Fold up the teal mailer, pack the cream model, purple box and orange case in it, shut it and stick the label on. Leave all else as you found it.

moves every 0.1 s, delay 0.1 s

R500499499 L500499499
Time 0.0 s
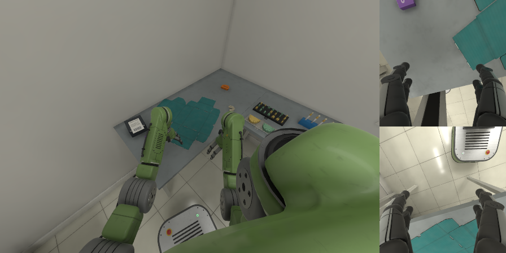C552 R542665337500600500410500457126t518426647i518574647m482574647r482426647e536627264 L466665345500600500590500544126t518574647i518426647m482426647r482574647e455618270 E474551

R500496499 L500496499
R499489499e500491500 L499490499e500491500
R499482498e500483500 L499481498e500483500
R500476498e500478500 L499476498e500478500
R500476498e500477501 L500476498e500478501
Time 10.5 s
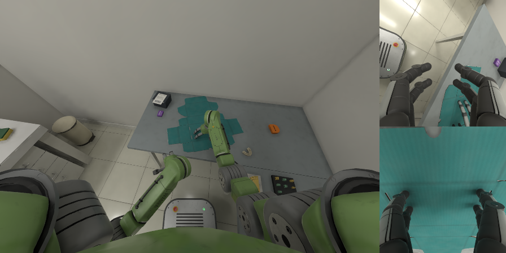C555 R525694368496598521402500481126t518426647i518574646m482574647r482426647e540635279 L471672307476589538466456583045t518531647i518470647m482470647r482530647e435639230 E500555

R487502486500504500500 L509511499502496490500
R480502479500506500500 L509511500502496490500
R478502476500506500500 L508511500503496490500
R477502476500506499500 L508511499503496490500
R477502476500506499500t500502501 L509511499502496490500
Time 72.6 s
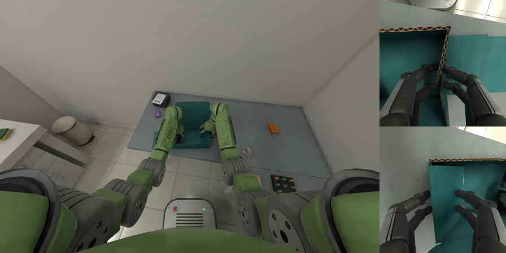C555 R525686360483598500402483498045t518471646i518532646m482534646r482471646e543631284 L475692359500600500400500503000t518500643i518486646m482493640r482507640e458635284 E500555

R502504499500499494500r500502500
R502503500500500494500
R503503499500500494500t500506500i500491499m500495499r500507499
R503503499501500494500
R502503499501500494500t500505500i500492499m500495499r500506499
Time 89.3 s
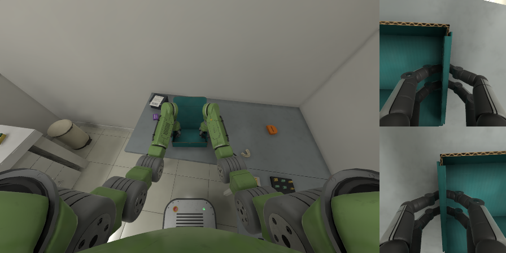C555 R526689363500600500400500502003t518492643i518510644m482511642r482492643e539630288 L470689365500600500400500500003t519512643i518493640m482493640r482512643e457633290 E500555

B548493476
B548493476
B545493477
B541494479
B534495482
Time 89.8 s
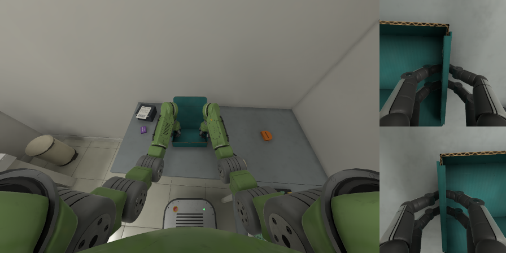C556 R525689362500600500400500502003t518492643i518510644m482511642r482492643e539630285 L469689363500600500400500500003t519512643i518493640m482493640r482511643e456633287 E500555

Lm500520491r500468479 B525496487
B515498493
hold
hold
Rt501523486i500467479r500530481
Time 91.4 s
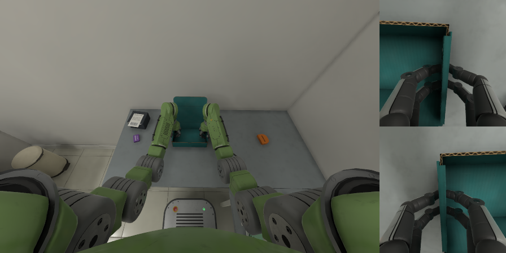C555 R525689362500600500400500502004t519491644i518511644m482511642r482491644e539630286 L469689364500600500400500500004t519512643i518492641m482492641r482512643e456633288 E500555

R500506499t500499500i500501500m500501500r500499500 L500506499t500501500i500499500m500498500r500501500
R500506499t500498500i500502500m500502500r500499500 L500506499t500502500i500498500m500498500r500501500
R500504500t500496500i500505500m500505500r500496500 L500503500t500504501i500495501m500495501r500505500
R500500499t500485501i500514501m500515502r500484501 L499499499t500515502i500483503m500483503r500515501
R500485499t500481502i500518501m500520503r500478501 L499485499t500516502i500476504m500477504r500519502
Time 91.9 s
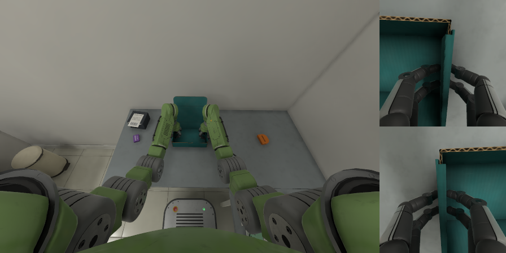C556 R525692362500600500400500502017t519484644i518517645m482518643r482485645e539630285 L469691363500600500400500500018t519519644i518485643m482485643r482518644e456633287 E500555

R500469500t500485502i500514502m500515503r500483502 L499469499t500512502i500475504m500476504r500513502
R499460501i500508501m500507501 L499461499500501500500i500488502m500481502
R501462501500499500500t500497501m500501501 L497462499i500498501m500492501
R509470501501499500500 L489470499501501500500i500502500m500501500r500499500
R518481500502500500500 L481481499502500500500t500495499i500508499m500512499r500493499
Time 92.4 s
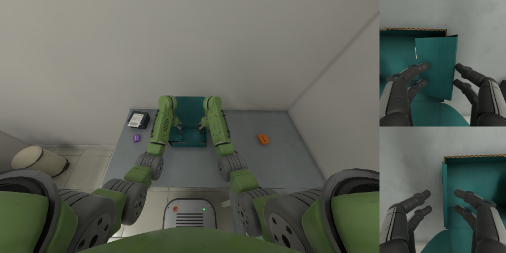C555 R526676363500600501400500501046t519469646i518531646m482532646r482468646e539627287 L468675364500600501400500501050t519532646i518465646m482460647r482531646e456631289 E500555

R518495499502500500500 L482496499502500500500t500490498i500514497m500519497r500485497
R513505499502500500500 L487507499t500488497i500517496m500520496r500484496
R507511498i500501500 L493511499501500500500t500505501i500496501m500498501r500507501
R503510499m500501500 L498510500i500489503
R500510499 L500509499i500485504r500513503
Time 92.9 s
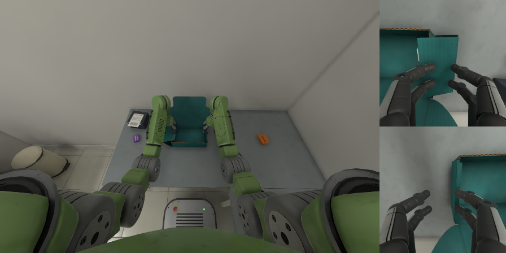C555 R532675363500600504400500501047t519468647i518531646m482531647r482468646e541627285 L461676364500600504400500501032t519526645i518477644m482476645r482523645e453632287 E500555

R500513499 L500512499i500487504m500492502
R501513499i500502502 L500513499i500488503
Ri500503503 Li500488503m500494501
Li500488504m500494501
Ri500504504 Li500489504
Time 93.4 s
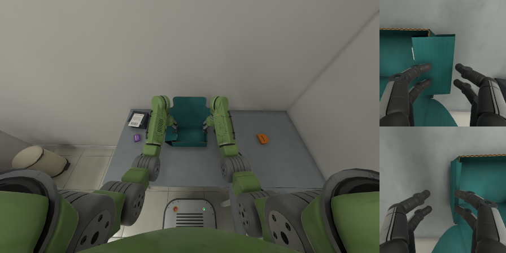C555 R532676365498600504400498501046t519468647i518530644m482531646r482468646e542628288 L462676366502600504400502501047t519532646i518469645m482468646r482531647e453632289 E500555

Rm500503501 Li500489504m500496502
Ri500505504
Li500489505
Ri500506504m500504501
Li500489504
Ri500507504m500504501 L500513498499500502500t500503500i500485504m500494501r500503500
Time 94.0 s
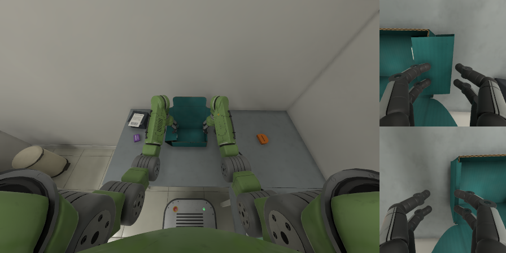C555 R532676365498600504400498501046t519468647i518530645m482531646r482468646e542628288 L462676366503600504400503502047t519532646i518469646m482468647r482531647e453632290 E500555

R501511499i500507504 L499507497497500499500t500505500i500482503m500491500r500506500
R501510499 L498501496496499495500i500481503m500490500r500505500
R501509499i500507504m500503501 L496501497497499490500i500482501m500496499
Ri500508504 L495502499499500487500i500488500m500502499
L495503500500500485500i500505498
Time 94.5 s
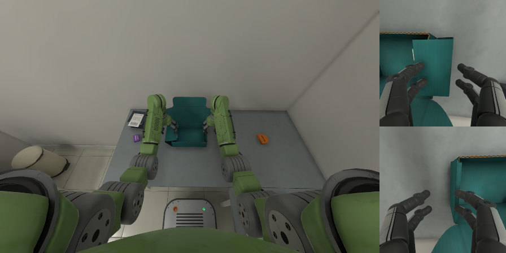C555 R532675364497600503400497501047t519468647i518531646m482532647r482468646e542627287 L461675364512599500401512501068t519536646i518453649m482459647r482536647e450631289 E500555

L496504500500500484500i500512498m500503500
L498505500500500484500i500512498
Ri500508503m500501500 L500505501500500485500
L504506500501500489500i500503500
Ri500509503 L507506500500499492500i500502500
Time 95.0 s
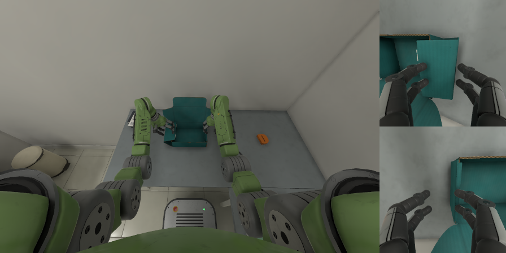C555 R532675364498600503400498501047t519468647i518531647m482533647r482468646e542627287 L460678364541591499409541501059t519537646i518462647m482463647r482536647e443633289 E500555

Rm500501500 L512502500
L516497500500500499500
Ri500510503m500500499 L518495500
L519496500500500502500
Rm500499500 L518498500500500503500
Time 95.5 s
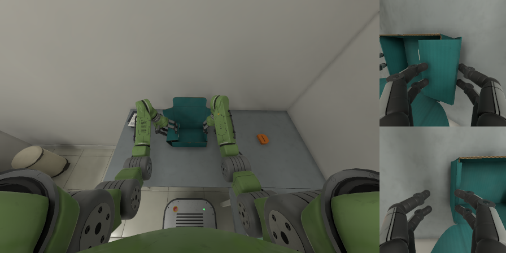C555 R532675364498600503400498501047t519468647i518531647m482533647r482468646e542627287 L466677364545589500411545501058t519537646i518463647m482463647r482537647e444633288 E500555

Ri500511503m500499500 L517501499500500504500
L513504499500500504500
L508507500500500503500
L504510500500500504500
Ri500511502 L503511500500500506500
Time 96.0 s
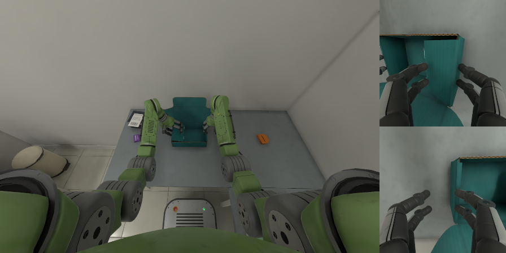C555 R532675364498600503400498501047t519468647i518531647m482532647r482468646e542627287 L473679364538592500408538501059t519537646i518463647m482463647r482538647e449633288 E500555

Ri500512502 L503513500500500509500
L503512500500500510500
L503508500500500507500
hold
Lr500498500
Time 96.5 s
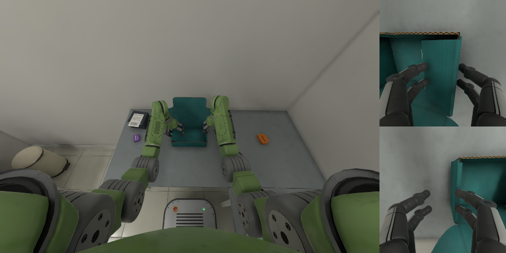C555 R532676364498600503400498501048t519468647i518532646m482532647r482468646e542627287 L474684364526597500403526500059t519538646i518463647m482463647r482538647e451633288 E500555

Lt499498500
Ri500512503 Lt500499500i500503500m500503500r500499500
L501503501500500502500i500505500m500505500
L500504501500501504500t501500500r500500501
L499504501500501506500i500505500m500505500r500500501
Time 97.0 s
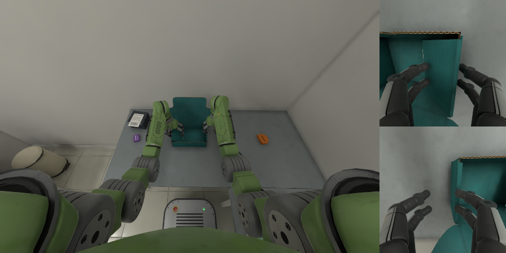C555 R533676364498600503400498501048t519468647i518532646m482532647r482468646e542627287 L474684364524597500403524501057t518538647i518465647m482465647r482538647e452633288 E500555

L499503501500500506500i500505500m500505500r500499500
Ri500512504 L499503501500500506500i500505500m500505500r500500499
L498503501501500506500t499500500i500505500m500505500
L497504501501500506500i500505500m500505500
L497504500500500506500i500501500m500502500
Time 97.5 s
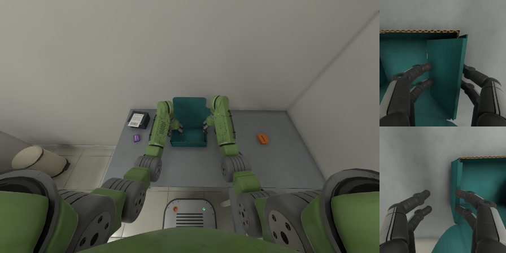C555 R532675364498600503400498501048t519468647i518532647m482532647r482468646e542627287 L473686364513599500401513501051t519538647i518471647m482471647r482538646e454633288 E500555

L497503500500500506500t500493499i500509497m500509497r500490499
L498503500500500506500
L497503500500500506500t500493499i500509498m500509498r500491499
Ri500512503 L497503501500500506500t500495500i500508499m500508499r500493500
L497502501t500496500i500507500r500495500
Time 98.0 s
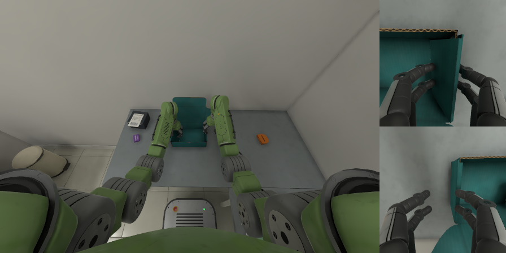C555 R532675364498600503400498501048t519468647i518532647m482532647r482468646e542627287 L471688364502600500400502501036t518531646i518478645m482479645r482529645e456633289 E500555

L497502500t500496500i500507499m500507499r500495500
L496501500t500495500i500507499m500507499r500495499
L496501500r500495499
L496501500t500496499i500507498m500506499r500495499
L496502500t500495499i500508498m500508498r500494499
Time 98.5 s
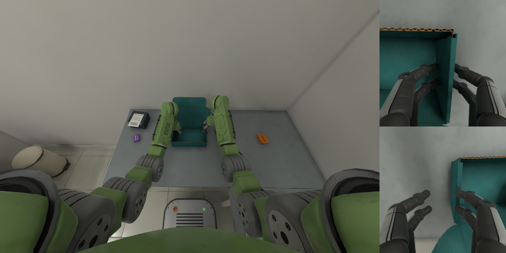C555 R532675364498600503400498501048t519468647i518532647m482532647r482468646e542627287 L470688364500600500400500501023t518524646i518485645m482485645r482522645e456633289 E500555

L496501500t500494499i500509498m500509498r500494499
L496501500t500494499i500509497m500509497r500493498
Lt500494499i500510497m500510497r500492498
Ri500512502 L498500501t500494499i500510497m500510497r500492498
L498500501t500494499i500512496m500511496r500491498
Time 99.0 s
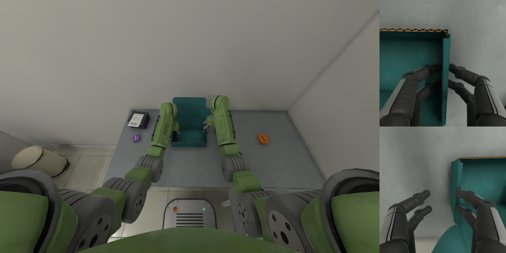C555 R532675364498600503400498501048t519468647i518532647m482532647r482468646e542627287 L468689364500600500400500501007t518516644i518492644m482493643r482514643e455633288 E500555

Lt500495498i500512495m500512495r500490497
Lt500494498i500513494m500513494r500489496
Li500514493m500514493r500487495
Ri500510503 Lt500493497i500515492m500515492r500486494
Lt500492497i500517492m500516492r500485494
Lt500491496i500518491m500517491r500484493
Ri500509503 Li500519490m500519490r500483492
Lt500490496i500520489r500482492
Lt500489495i500521488m500521489r500481491
Lt500488495i500522488m500522488r500480491
Ri500509503 L498503500t500488494i500523487m500523487r500478490
L498505500t500487494i500524486m500524486r500477489
Ri500508503 L498508500t500486493i500525485m500524485r500476488
R499510498 L498510500t500485493i500526484m500526484r500475487
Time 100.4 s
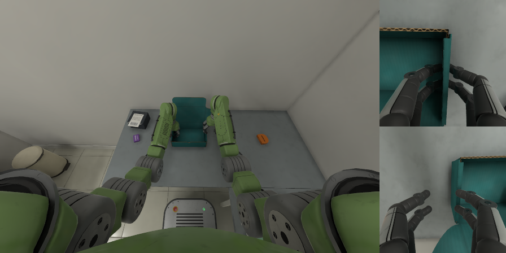C555 R532675364498600503400498501049t519468647i518533646m482532647r482468646e542627287 L468689364500600500400500501003t518513644i518494644m482494644r482513644e455633288 E500555

Ri500508503 L498513500
L498515500t500484492i500527483m500527483r500474486
Ri500507503 L498517500t500483491i500528482m500528482r500473485
L498519500
L497519500t500481491i500529481m500529481r500471485
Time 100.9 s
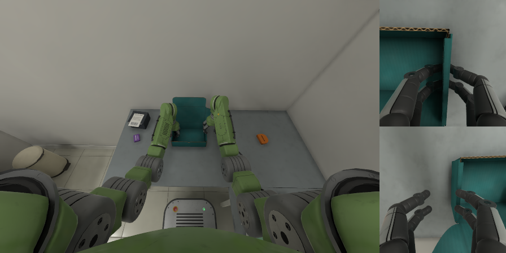C555 R532675365498600504400498502049t519468647i518533647m482532647r482468646e541627288 L468690365500600501400500501003t518513643i518495643m482495643r482513643e455633290 E500555

L497519500i500530480m500530480r500470484
Ri500507502 Lt500480490m500531479r500469483
Ri500506502 Lt500479490i500532479r500468483
L497519500498500500500t500479489i500532478m500532478r500467482
hold
Lt500481491i500529481m500529481r500470484
Ri500505501 Lt500484493i500525485m500525485r500475488
Lt500487495i500522488m500522488r500478491
Lt500489496i500520490m500520490r500481492
Lt500490496i500518491m500518491r500482493
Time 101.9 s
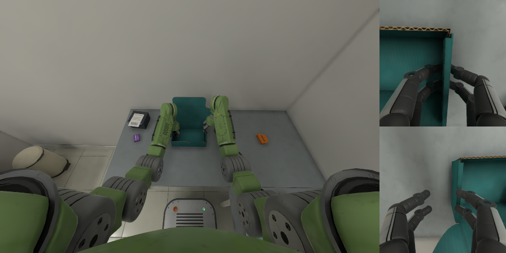C555 R532675365498600505400498502049t519468647i518533647m482532647r482468646e541628289 L468690366500600501400500501003t519514643i518495642m482495643r482514643e455633290 E500555

Ri500504502 Lt500491497i500517492m500517492r500484494
Li500515493m500515493r500485495
Lt500492497
Lt500492498i500514494m500514494r500485496
Ri500503502 Lr500486496
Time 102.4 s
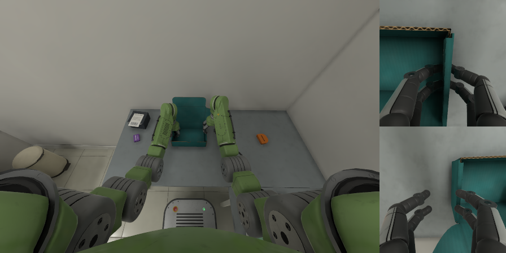C555 R532675365498600505400498502049t519468647i518533647m482532647r482468646e541628289 L468690366500600501400500501003t519515643i518495642m482495642r482514643e455633290 E500555

hold
Lt500494498i500510496m500510496r500489497
R498509499 L496515499t500498499i500504499m500504499r500496499
Ri500503502 L496514499t500501500i500499500m500499500r500500501
R498507499 Lr500501500
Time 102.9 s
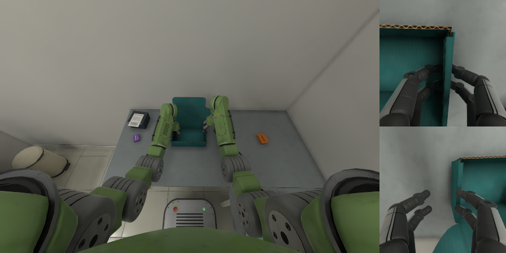C555 R532675365498600504400498502049t519468647i518533647m482532647r482468646e541627288 L468691365500600501400500501004t519515644i518495643m482495643r482515643e455633290 E500555

R498506498 Lt500502500i500499500m500499500r500502500
Ri500504502 Lt500503500m500499500r500503500
Ri500505502 Lt500507501i500493501m500493501r500507501
Lt500509502i500482502m500482502r500509502
Ri500506502 Li500479502m500479502r500508502
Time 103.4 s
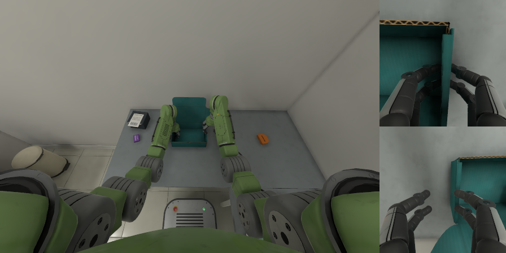C555 R532675363498600503400498501046t519468647i518530646m482532647r482468646e541627286 L468694364500600500400500501013t519519644i518490644m482490644r482518644e455633288 E500555

Lt500504502i500480502m500480502r500505502
Ri500507502 Lt500502501i500485501m500485501r500503501
Lm500497501r500502501
Ri500508502 Li500501500m500505500
Li500507500m500508500
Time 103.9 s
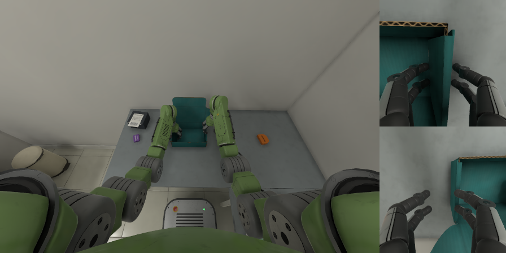C555 R532675363499600504400499501046t519468647i518530646m482532647r482468646e541627286 L468694363500600500400500501046t519527646i518464646m482465646r482526646e455633287 E500555

Lt499501500i500508500m500508500
Ri500508502 Lm500507500
Ri500509502
L500500499
Lm500504499
